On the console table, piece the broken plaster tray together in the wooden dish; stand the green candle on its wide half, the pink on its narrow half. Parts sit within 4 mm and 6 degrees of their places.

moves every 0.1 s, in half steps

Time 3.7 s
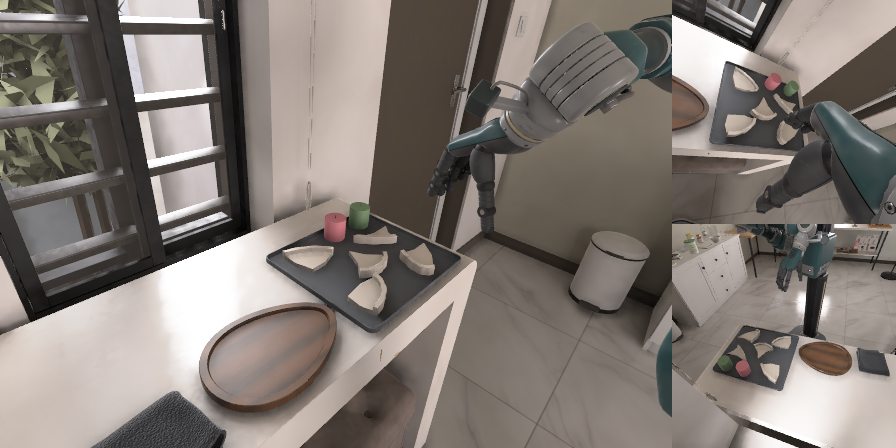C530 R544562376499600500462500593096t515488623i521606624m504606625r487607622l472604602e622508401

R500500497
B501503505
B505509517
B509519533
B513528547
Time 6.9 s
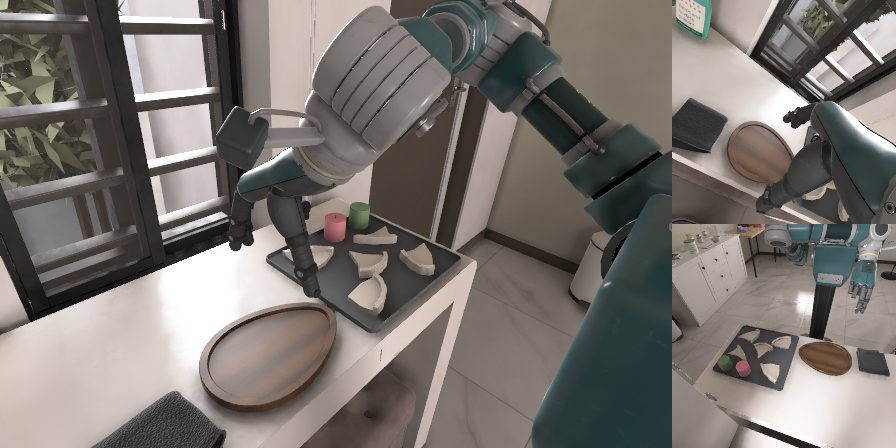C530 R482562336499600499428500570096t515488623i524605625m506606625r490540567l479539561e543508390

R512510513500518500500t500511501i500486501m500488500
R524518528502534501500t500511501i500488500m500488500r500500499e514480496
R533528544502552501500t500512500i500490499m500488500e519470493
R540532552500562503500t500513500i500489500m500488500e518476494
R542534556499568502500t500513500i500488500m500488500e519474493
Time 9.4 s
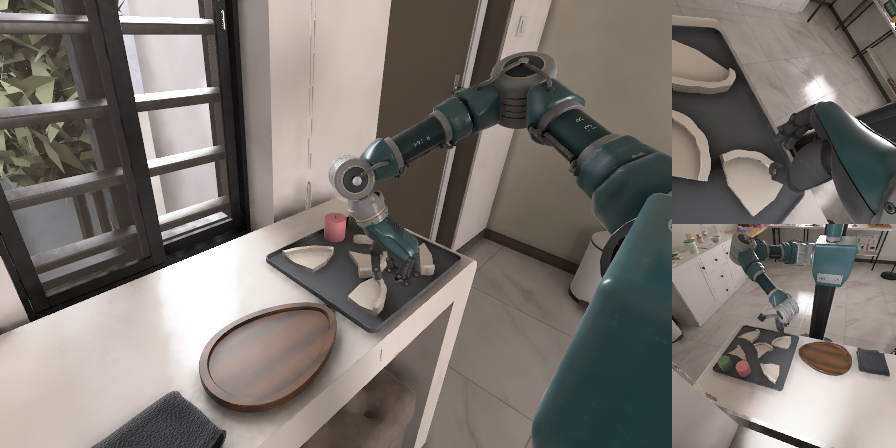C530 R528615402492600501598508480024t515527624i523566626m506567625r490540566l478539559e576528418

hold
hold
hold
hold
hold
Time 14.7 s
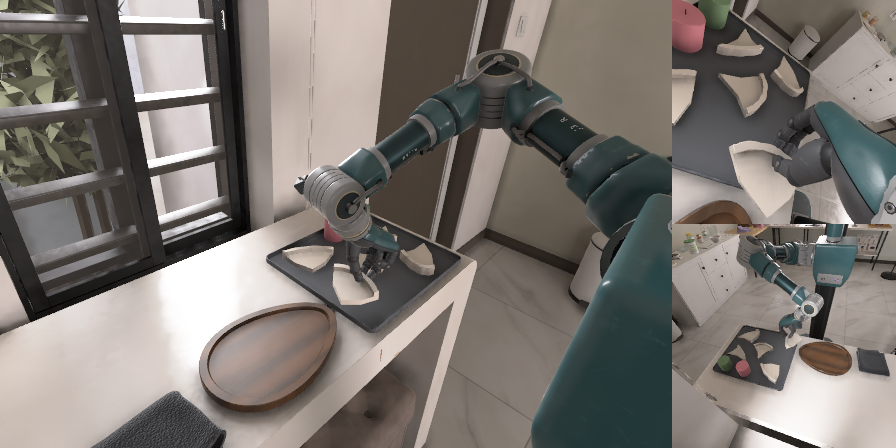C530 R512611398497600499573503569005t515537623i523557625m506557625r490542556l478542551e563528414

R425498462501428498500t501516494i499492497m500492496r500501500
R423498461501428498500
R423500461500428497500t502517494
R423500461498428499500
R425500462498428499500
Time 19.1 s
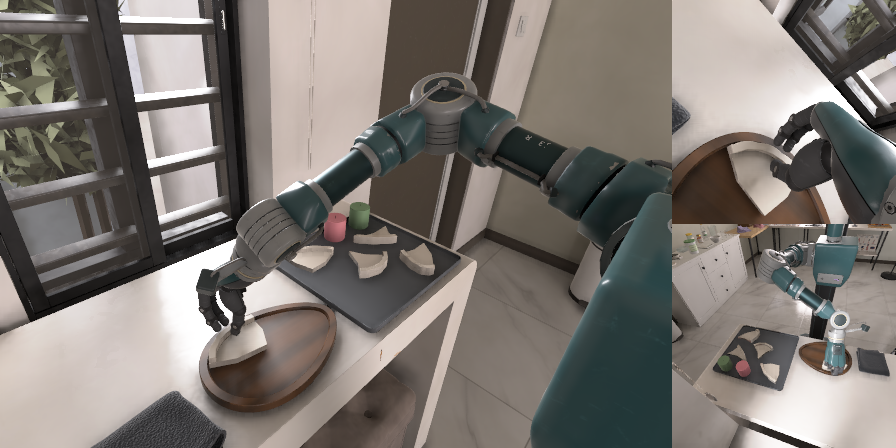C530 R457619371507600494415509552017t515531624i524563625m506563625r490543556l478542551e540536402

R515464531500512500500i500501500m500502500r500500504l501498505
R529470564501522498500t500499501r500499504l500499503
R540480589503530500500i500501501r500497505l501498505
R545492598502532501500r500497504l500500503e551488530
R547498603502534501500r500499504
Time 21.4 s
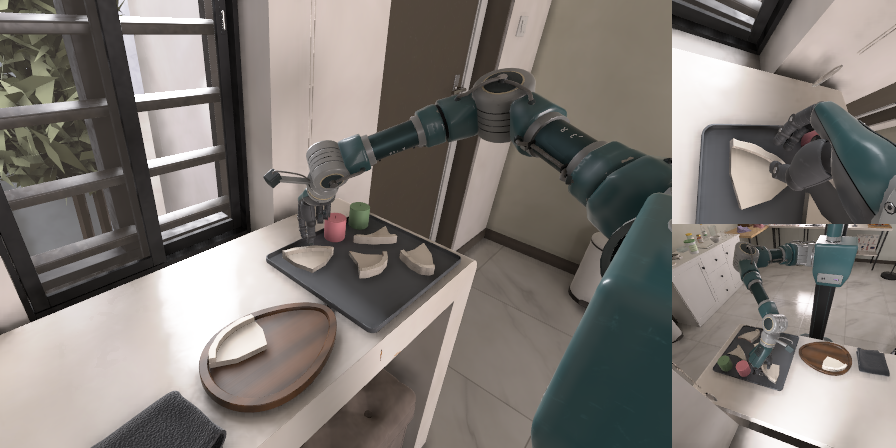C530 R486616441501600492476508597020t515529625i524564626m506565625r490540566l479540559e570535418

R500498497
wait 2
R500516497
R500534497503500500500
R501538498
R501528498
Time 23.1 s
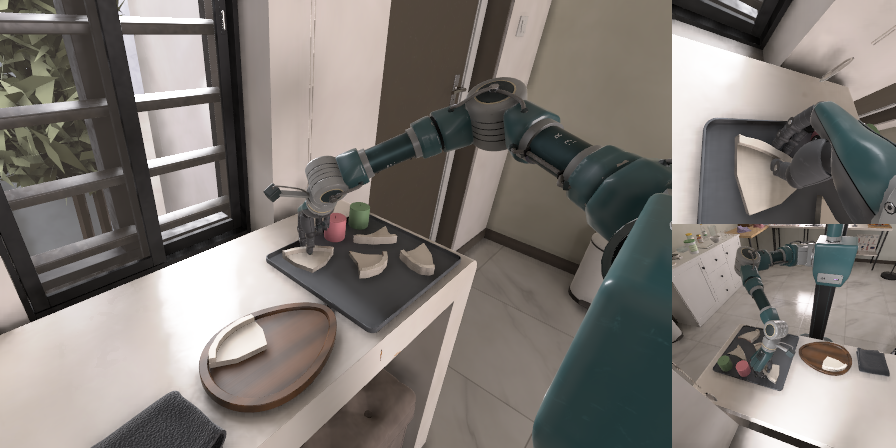C530 R486624441502600493476507597008t515535624i524557625m506558624r490540566l479540559e568538418

Rt503522492i498489496m499492496
Rt502520493i498489496m499493497r500500497
Rm499493497r500500497l501501498
Ri497489496l501501498
R501498498t502517494i497490496r500500497l501501498
R500480497500502500500t502516494m500495498r500500497l500500498
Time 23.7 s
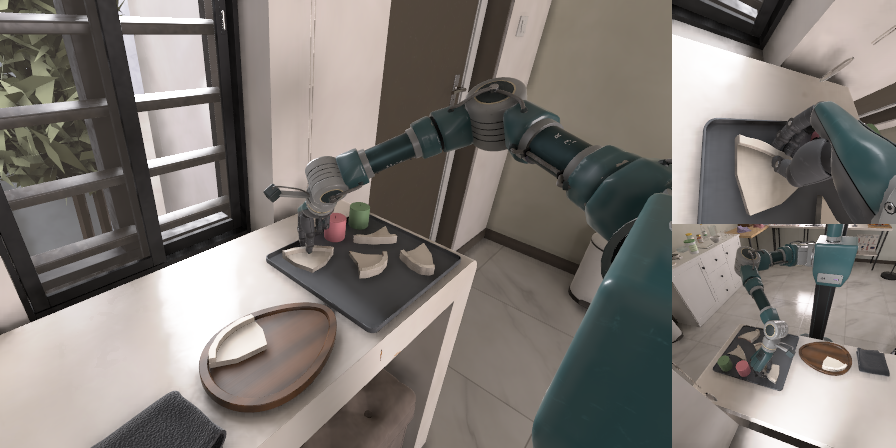C530 R486624441501600493476507597005t515536624i524556625m506557624r490540561l479541555e568538418

R499458492500506500500t502514495i498491497l500500498
R500440469503522500500t502513495m500496498r500501497l500500498
R501438443504542498500t502512496i499492497l500501498
R501458422504558498500
R500482413503568497500t501511496r500501499e435486468
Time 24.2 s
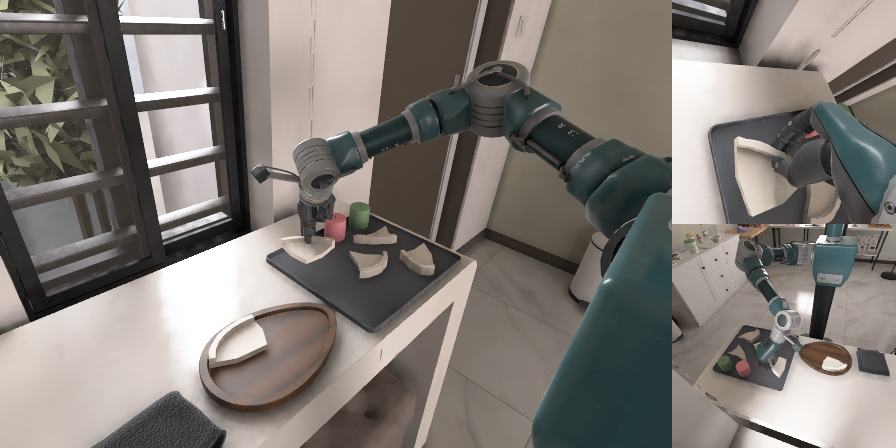C530 R486612431500600495505505600005t515536624i524556625m506557624r490541557l478541552e563531415

R503496410503572497500i498493497e428496465
R501498409504572498500
R502500408504572498500t502513496r499501499l500500499
R502500408503574500500t503514495
R502500408500574500500t503515495i498492497m500495498r500501499
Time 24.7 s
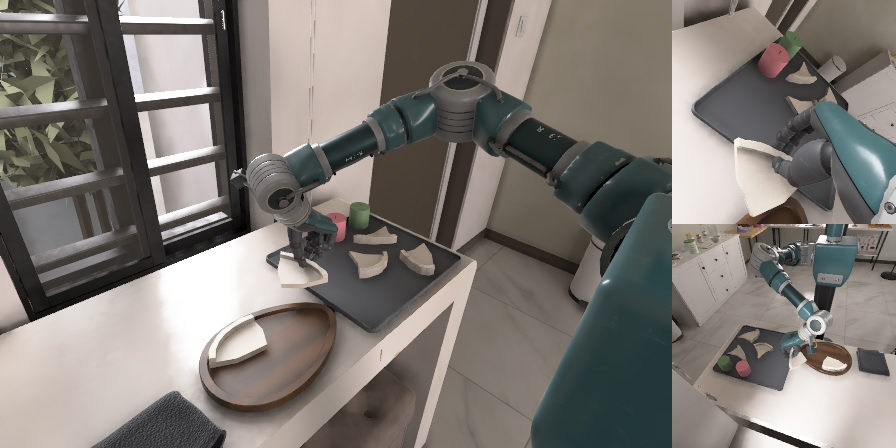C530 R487611407498600498566503575005t514536624i524555625m506557624r490542556l478542551e546533406

R502500408500572500500
R502500408502572501500t503515495
R502500408502574501500
R502500408500574503500e474516481
R502500408499572504500e482514487
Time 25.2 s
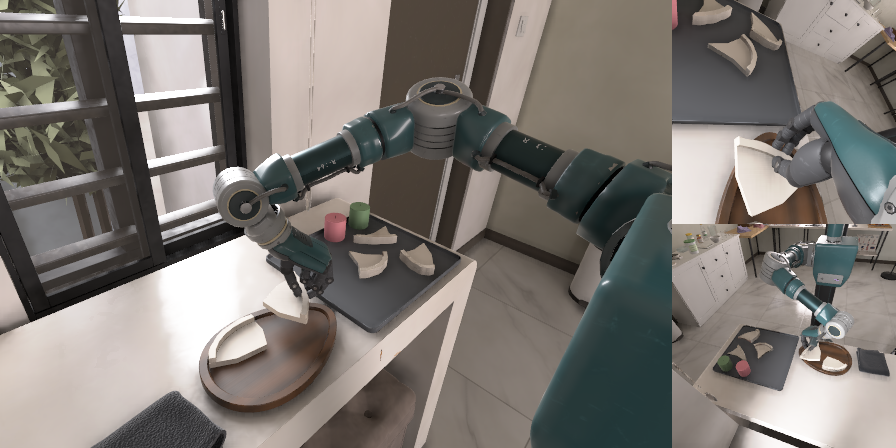C530 R488612383496600502598504517005t515536624i523556625m506557624r490543556l478542551e537538400

R502500408499572504500e490514494
R502502408499574504500e494512498
R503502410499572504500e499510502
R501504415498566506500e503508505
R503512434496552505500e505508507
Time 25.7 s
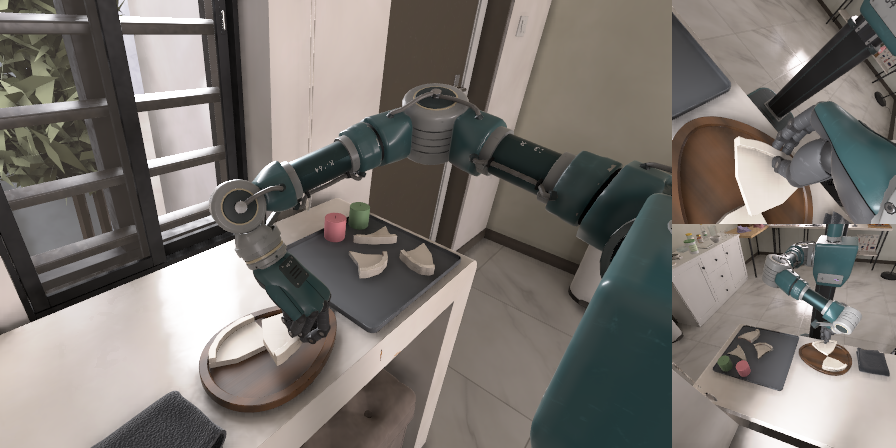C530 R488612360494600506589508454005t515536624i523556625m506557624r490543556l478542551e536539399

R502518457497534503500
R501512477499518502500
R501504490t502514496
hold
hold
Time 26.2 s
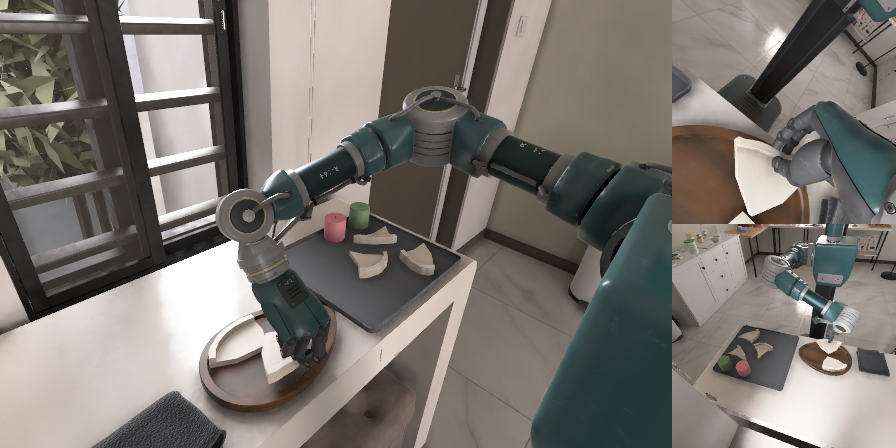C530 R488615354494600506580508440005t514536624i523556625m506557624r490543556l478542551e536541400

R503510497499504502500t502513495i499492497
R504522498499506502500t502512496i499493498m499496499
R504526498499506502500t502511497
R501524498t502510497
R500518497i499494498m500496498
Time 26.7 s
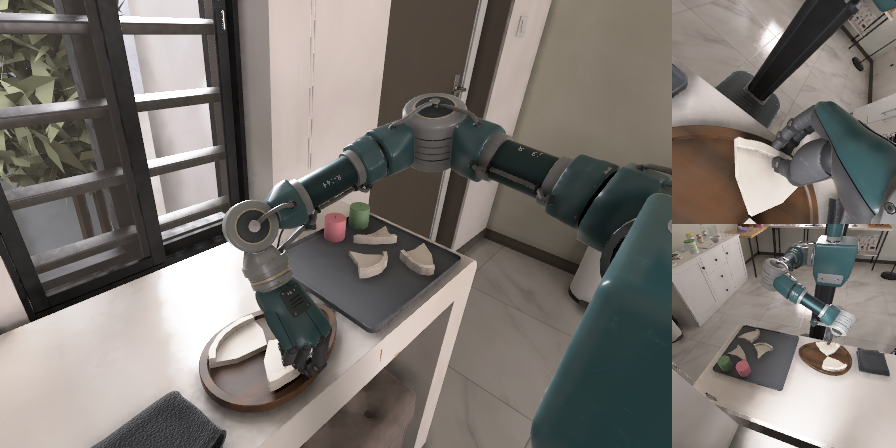C530 R489620354493600505577508437006t514536624i524556626m506557625r490543556l478542551e537544401

R498512496t502509497m500497499
R500506497t502508498i499495498m500498499
R501504498t501506498i499496498
Rt500502500i500499500m500499500
Rt500499500i500501500m500501500
Rt500499500i500501500
Rt500498500i500502500m500502500
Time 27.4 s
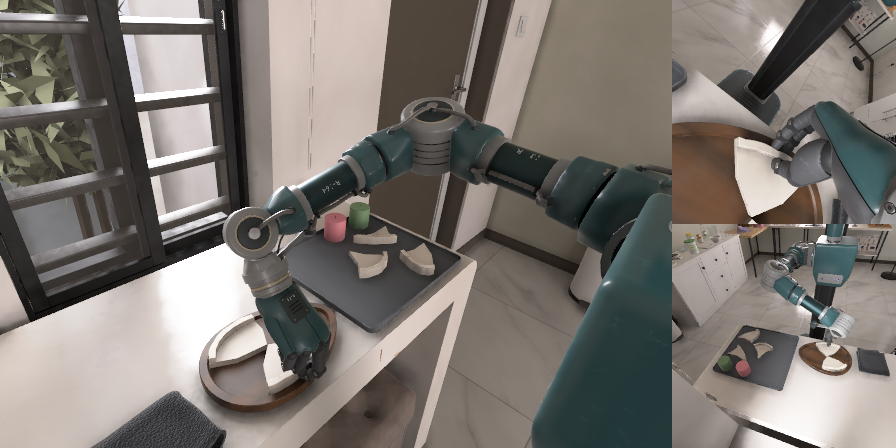C530 R489622354493600505577509437008t514534624i524557626m506558625r490543556l478542551e537545401

Rt500498500i500503500m500503500
Rt500497500i500502500
Rm500501500
Rt501497500m500499500
hold
R500500497
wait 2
R500498497t500494501i500506500m500504500r500498502l500499501
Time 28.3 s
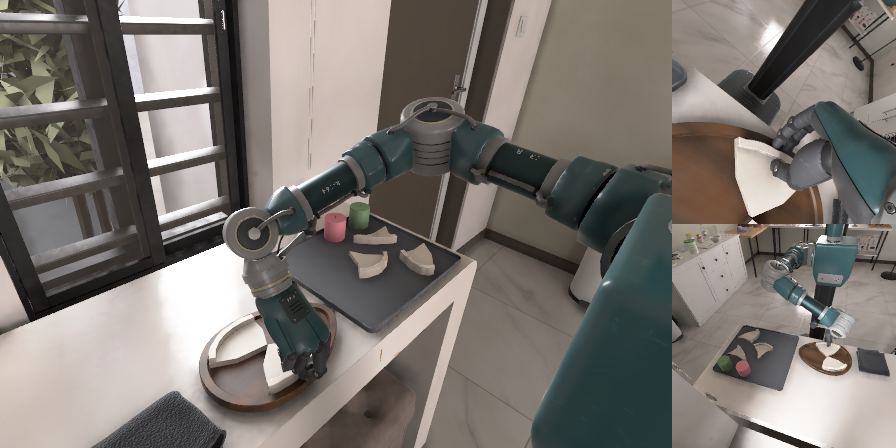C530 R489622354493600505577509437013t515532624i524559626m506559625r490543556l478542551e537545401

R500492497t501494501m500505501r500498506l501498505
R501480498t500496501r500500505l500499504
R506468505500504500500t500501500r500499504l501499506
R522464527498522499500r500500502
R541470553497540497500r500500502l501499504
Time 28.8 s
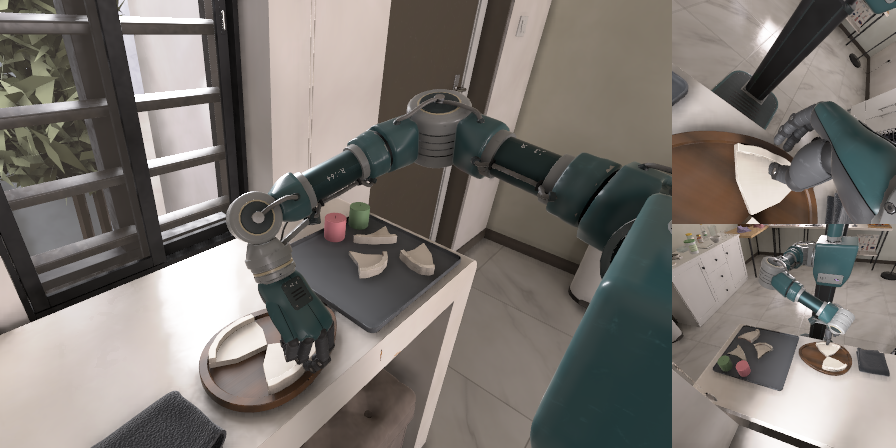C530 R491616356493600505573508432022t515528625i524565626m506564626r490540562l479539557e541541404

R556482576496554499500m501501500r500500502l500500502
R562492584496562499500r500500502l500500502
R565498587497566497500r500500502
R565500587498566499500r500500502
R565500587498566499500
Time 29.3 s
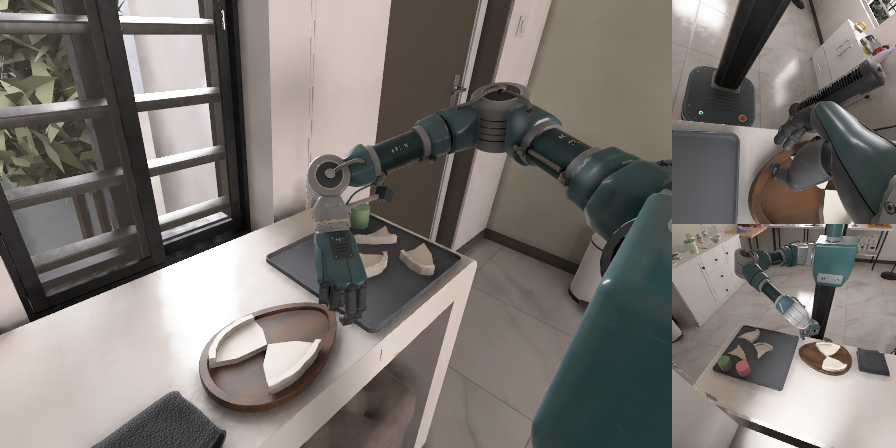C530 R507614380497600504525505403022t515528625i524565626m507565626r490541565l479539560e573540420

R565498587500566497500e624496518
R564498588500566497500
R563500587500566497500
R564500588501566498500
R565500587503564497500
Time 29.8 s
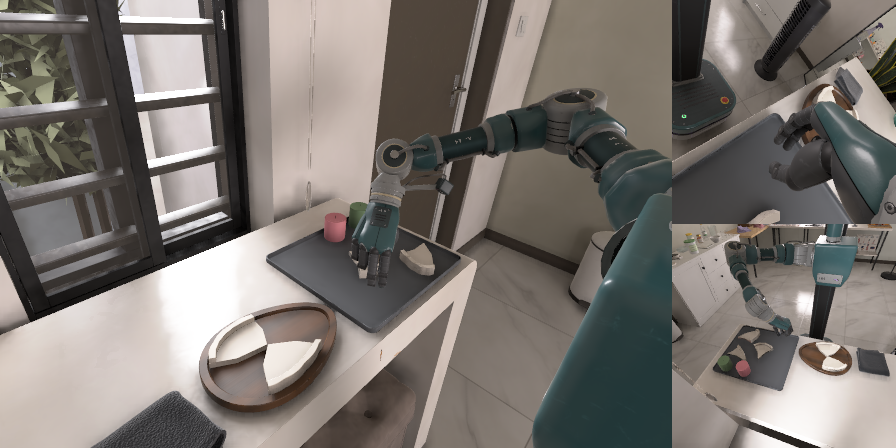C530 R525614405501600504463504407022t515528625i524565626m507565626r490541566l479539560e607541422

R564498586503564497500
R563500587503566497500
R562502584504564498500
R557506578504558498500
R542512556504542498500
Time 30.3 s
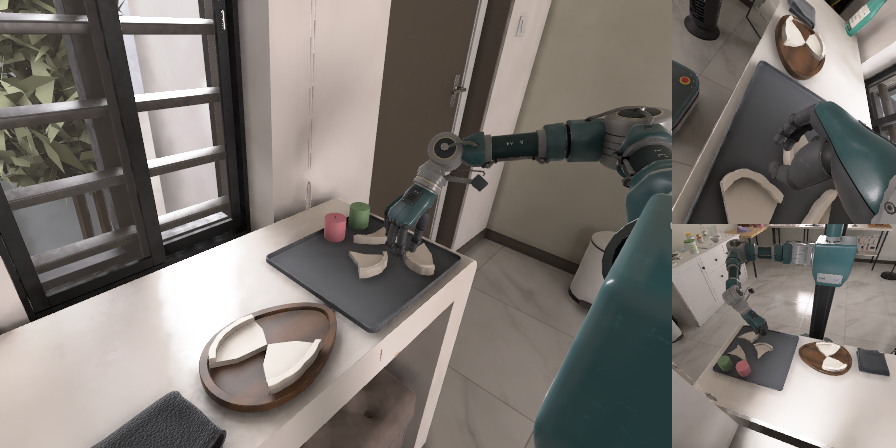C530 R542615429505600503417506444022t515528625i524565626m507565626r490541566l479539560e631545415

R524516533503526497500
R510512513
R503504503503502500500
hold
hold
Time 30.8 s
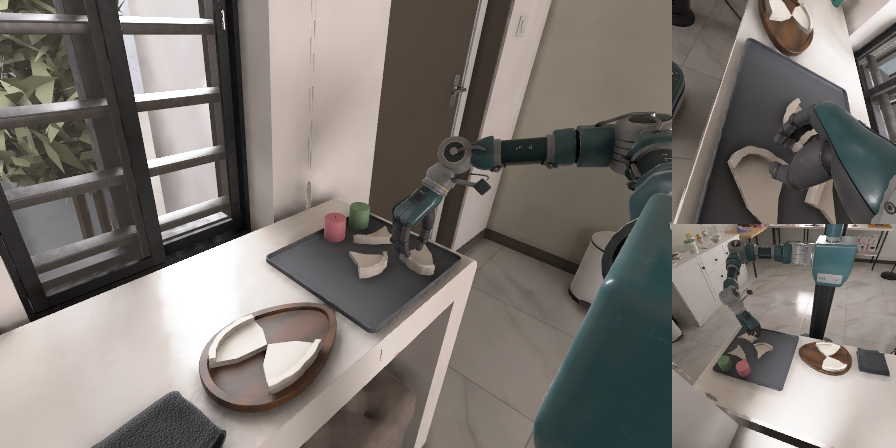C530 R545617434507600504411508455022t515528625i524565626m507565626r490541566l479539560e634546413

R500514494
R500530494
R500532497
R501524498
R500514497
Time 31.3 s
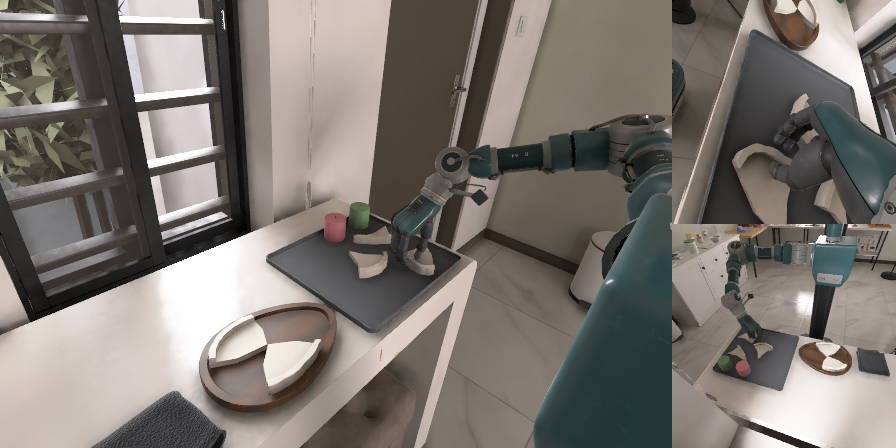C530 R546623434507600504411508454022t515528625i524565626m507565626r490541566l479539560e633548414

R500504497
hold
Rt500504500i500496500m500496500
Rt500506500i500494500m500494500
hold
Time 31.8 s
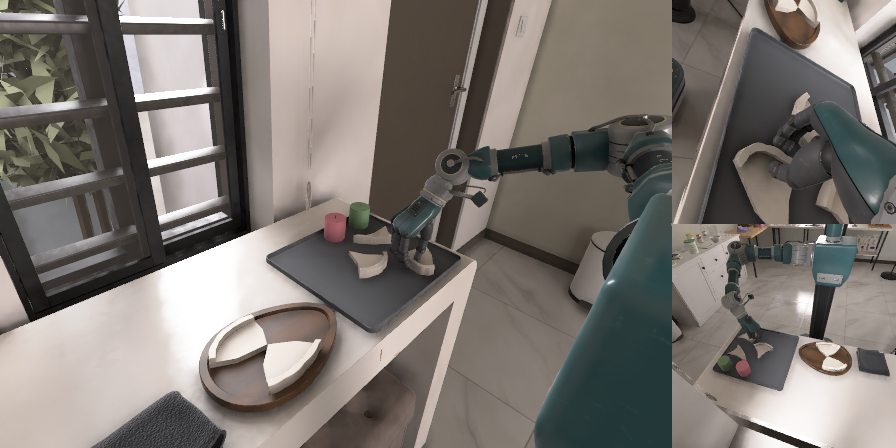C530 R546624434507600504411508455018t515529625i524562626m507562626r490541566l479539560e633548414

Rt500507500i500494500m500494500
Rt500506498i499498499m500498499
Rt501515495i499494498m499494497r500500499l500500498
Rt502522492i498491496m499491495r500500497
Rl501500497
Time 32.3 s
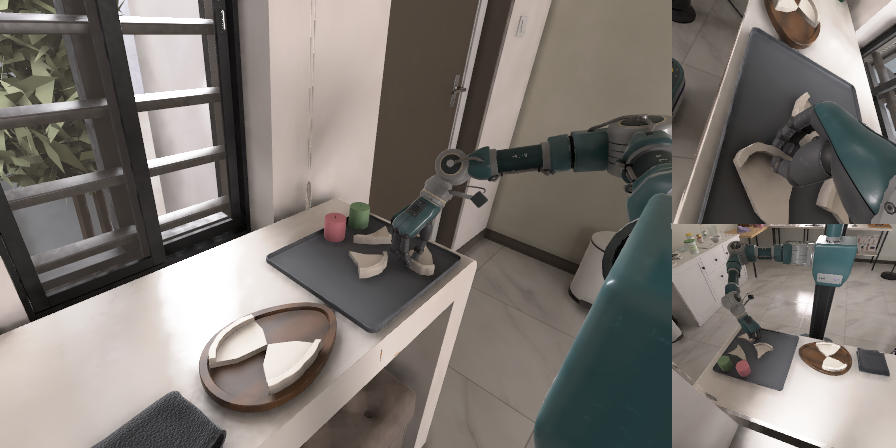C530 R546624434507600504411508455006t515536624i524557625m506557625r490541564l479539558e633548414

Rt502519492i498490496m499490495r500500497
Rr499500497l501501497
Rt502519493
R500496497t502518493m500491496r500500497l500500498
R500480497r500501497l500500498
R497460495502496501500
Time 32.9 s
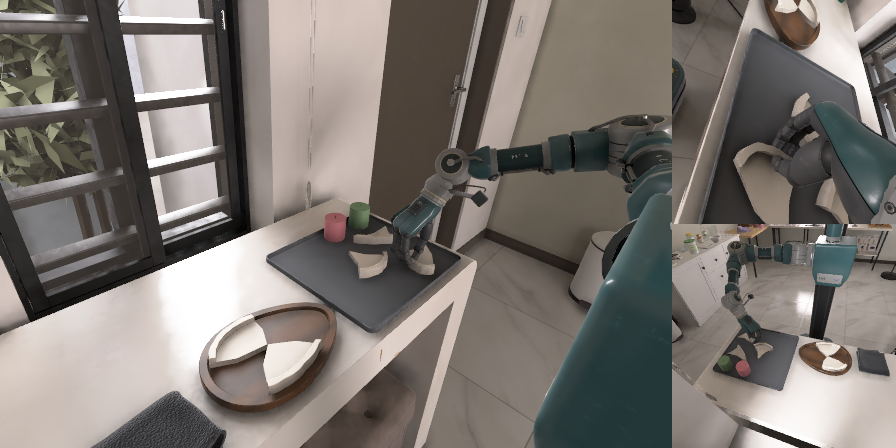C530 R546623434507600504411508454005t515537623i523557625m506557625r490541559l479540554e633548414

R487444481499480502500t502517494i498491497r500501497l500501498
R475438468497464500500
R462456458497448500500t502516494i499492497m499492496r500501498l500501498
R458480451496438502500m499493497
R456494447496434502500t501515495r499501499l500501499
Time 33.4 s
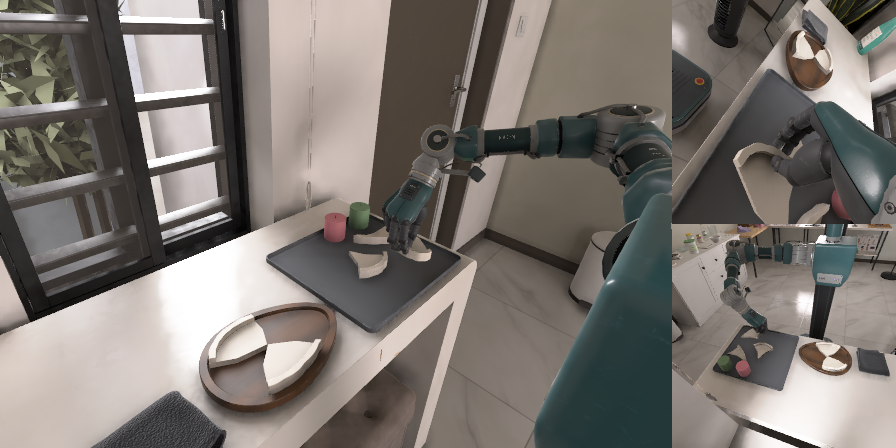C530 R538611425504600504434506425005t515537624i524557625m506557625r490542556l478541551e624544418

R457498445496434502500i499493497
R457498445497434500500t501514495
R457498445499432502500i498494498r500501500e413486516
R457498445499432502500m500494497
R457498445499434502500
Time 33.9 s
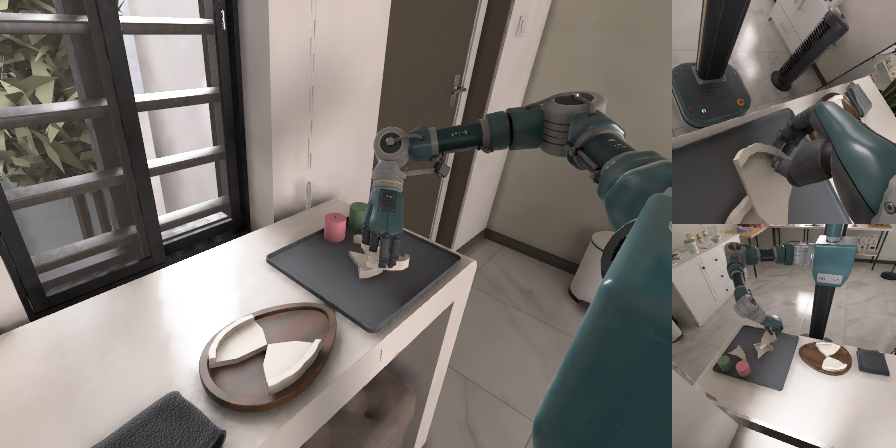C530 R526611411500600503492503400006t515536624i523557625m506557625r490543556l478542551e601541423

R456500447499434502500
R456500447500434503500
R457498445500434503500
R457498445502434501500
R457498445503434503500
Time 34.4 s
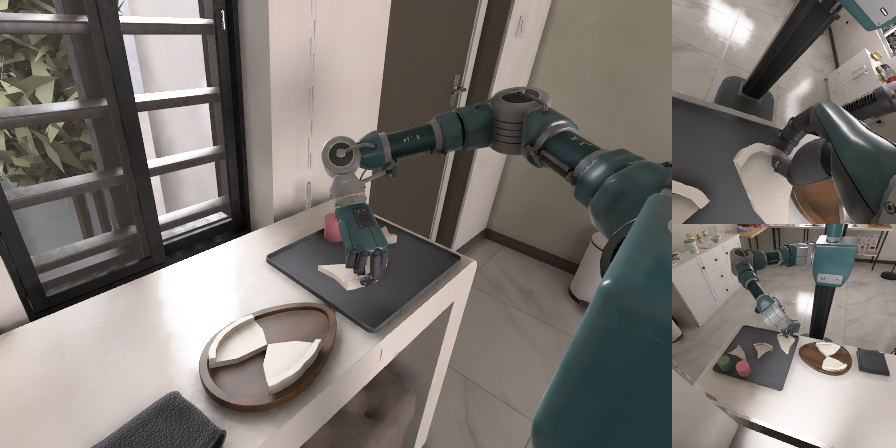C530 R514611396497600502552503415006t515536624i523557625m507557625r490543556l478542551e577541421

R456498447503432503500e410492473
R456498447503432503500e414490469
R456498447503434503500e419494466
R457502448503436503500e426496464
R462504452505442504500
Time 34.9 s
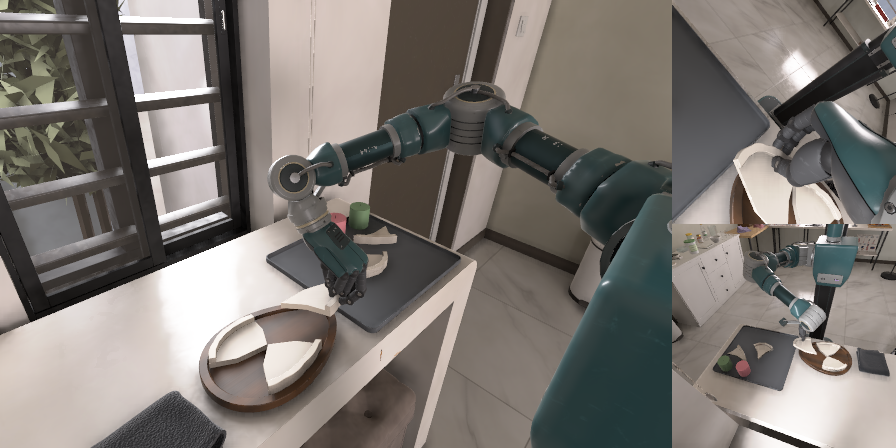C530 R502611382493600501592507462006t515536624i523557625m507557625r490543556l478542551e554539412

R471510463503456503500
R482516474503472503500
R492512488502486501500
hold
hold
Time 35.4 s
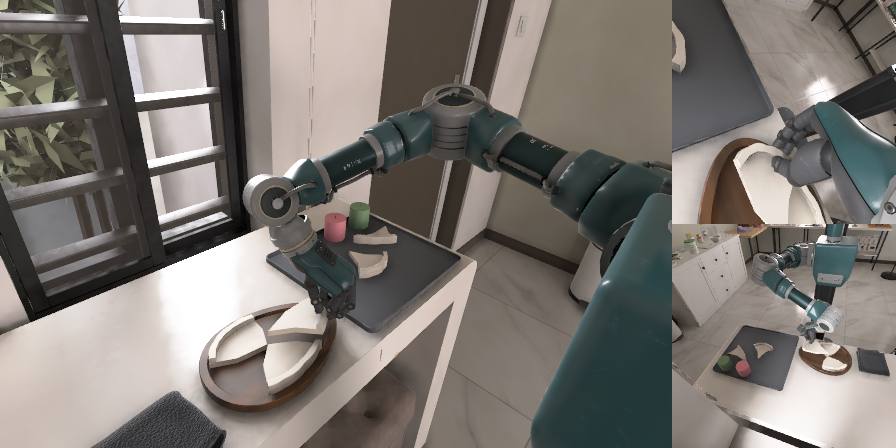C530 R498614377492600501599508486006t515536624i523557625m507557625r490543556l478542551e546540407

R502512501502500504500
R502526504502498507500
R503530503
R503524497
R501518493
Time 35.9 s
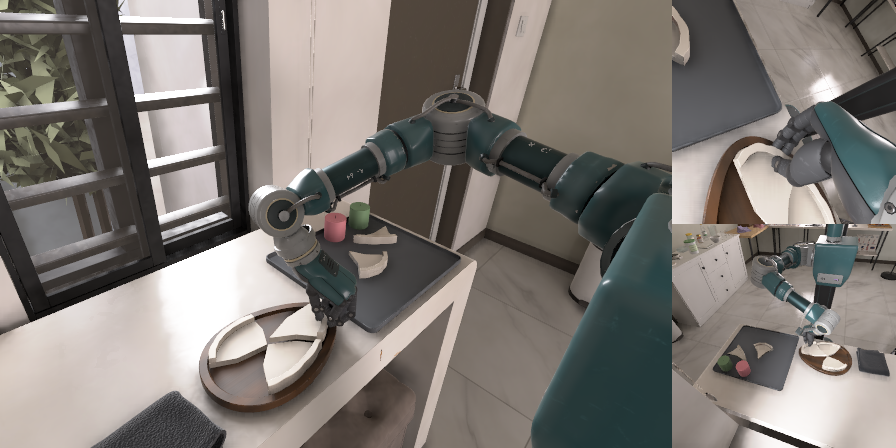C530 R498620378489599502598511487006t515536624i523557625m507557625r490543556l478542551e547543408

R500514494
R500510497
Rt501511497i500495498m499495498
R500502497t500504499i500498499m500498499
Rt500499500i500501500m500501500
Rt500499500i499502500m500502500
Rt500498500m500502500
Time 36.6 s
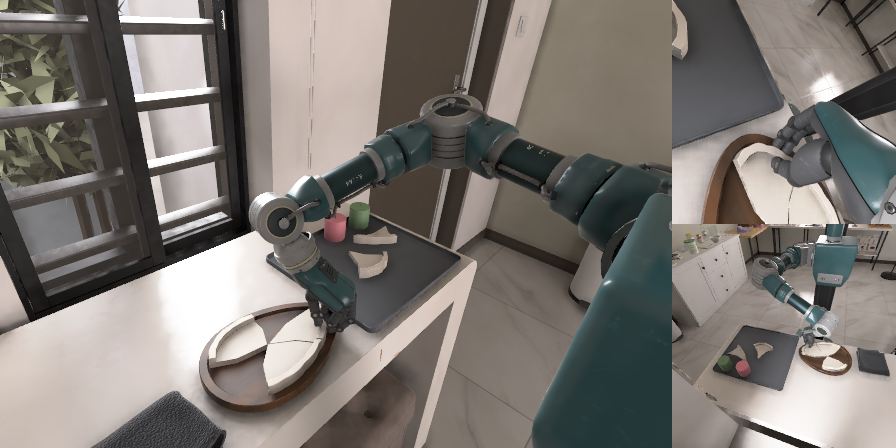C530 R498622377488599502598512487008t515535624i523559625m506559625r490543556l478542551e546544408

hold
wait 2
R501498498t500496500i500503500m500502500
R501492498t500493500i501505500m500505500r500500503l500500502
R503478500500502500500r500500504l501498505
R506464508500504500500t500497501i501503501r500499504l500499503
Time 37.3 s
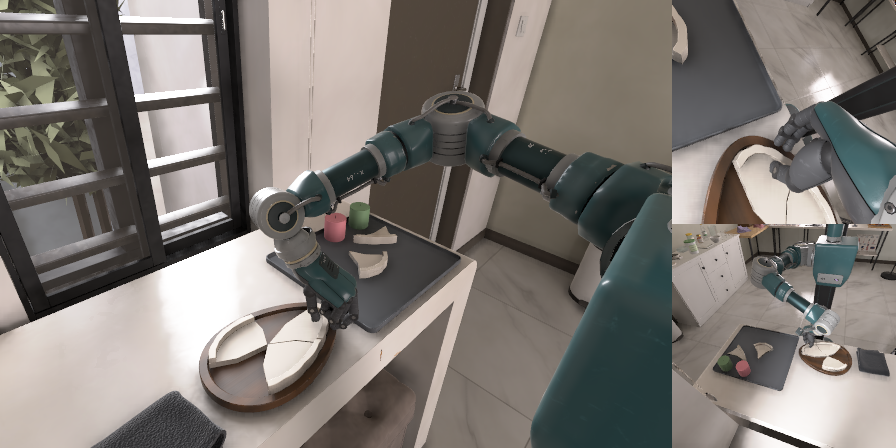C530 R498620378488599502598512486019t515529624i523563625m506563625r490543558l478541553e547543408

R526464538498514499500r500498506l501498505
R546472570498524499500r500497504
R559484594500532497500r500498503l501499504
R565494602500534497500r500499503
R565498605500536497500e586502531
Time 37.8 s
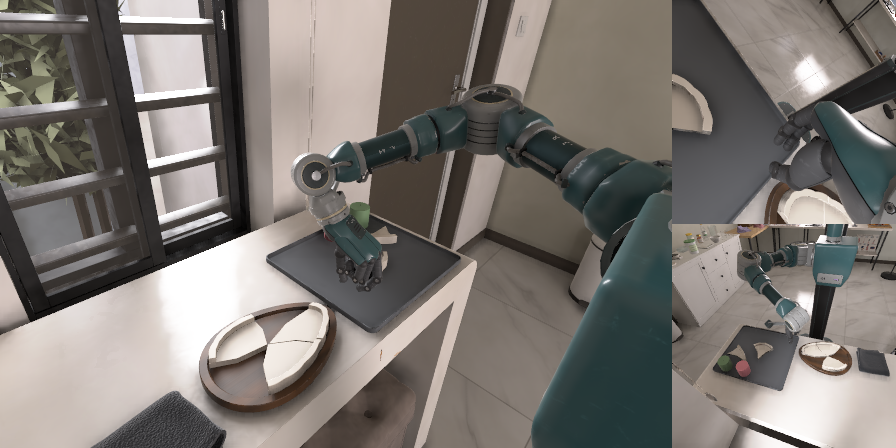C530 R512614401490599503592510461021t515529625i524564626m507564625r490540565l479539559e565540418

R567500604500536497500e580498523
R565502602500534497500
R560504596500532497500
R547512571501524498500
R531518544501516498500
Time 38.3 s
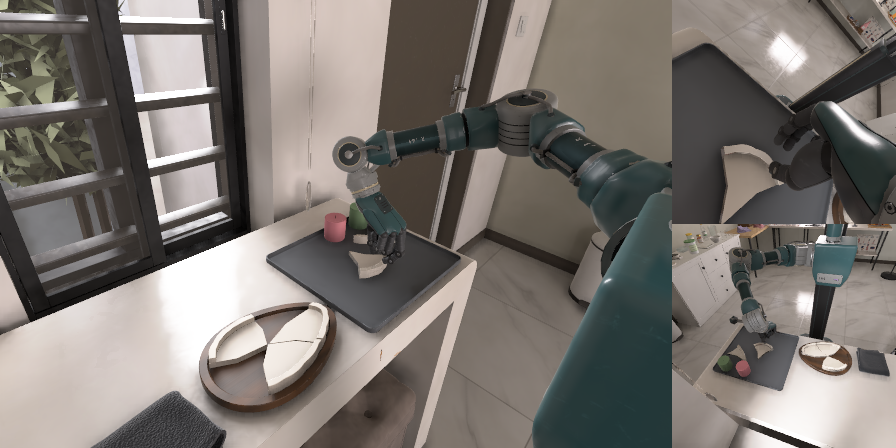C530 R527616425493600504577508437021t515529625i524564626m507564625r490540566l479539559e583542422

R513512519
hold
R500500497502500501500
hold
hold
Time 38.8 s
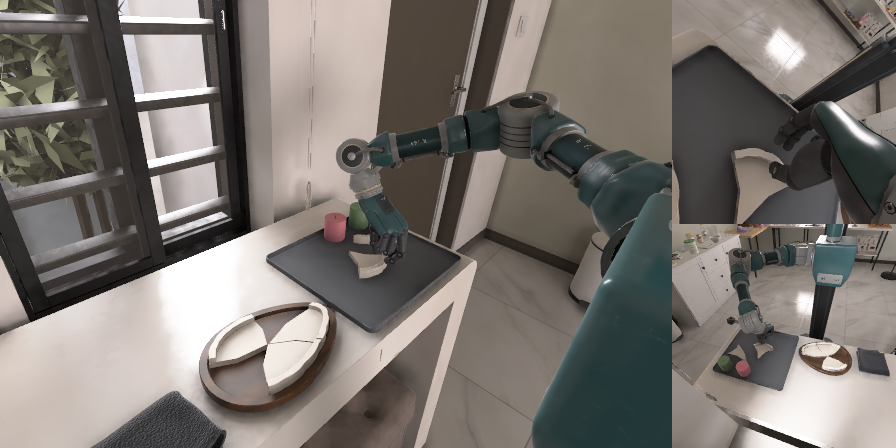C530 R528617427493600505576508436021t515529625i524564626m507564625r490540566l479539559e585543423

R498514496
R497530497
R498532496
R500524497
R500514497
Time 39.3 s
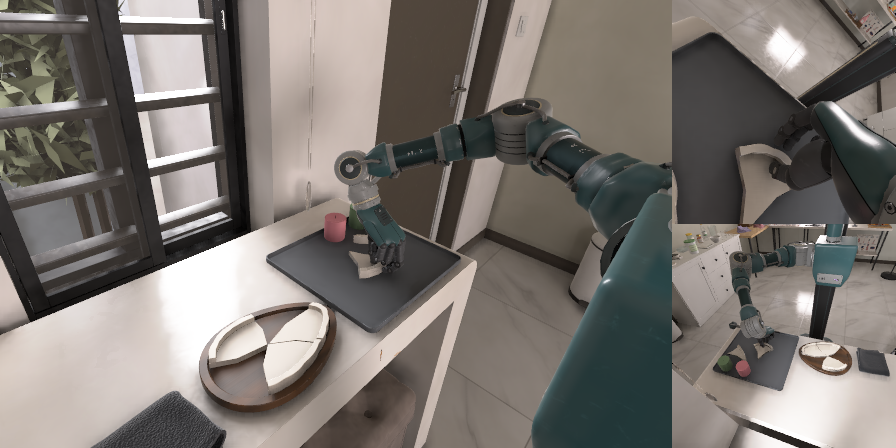C530 R528624427493600505576508436021t515529625i524564626m507564625r490540566l479539559e583546423

hold
hold
Rt500504500i500496500m500498501
Rt500506500i500494500m500496501
Ri500494500
Rt500507500i500495500m500494500
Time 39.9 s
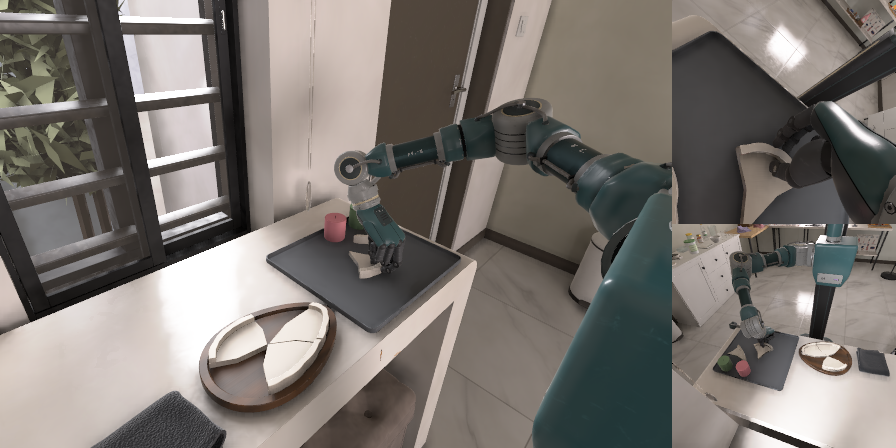C530 R527624427493600505576509436015t515531625i524559626m507561626r490540566l479539559e583546423

Rt500507498i500497499m500497499
Rt501514495i499494497m499495497r500501498l500500499
Rt502521492i498491496m499493496r500500497l500500497
Rt501515495i498493497m499495497l501500497
Rt502517494i498490497m500493497r500500497
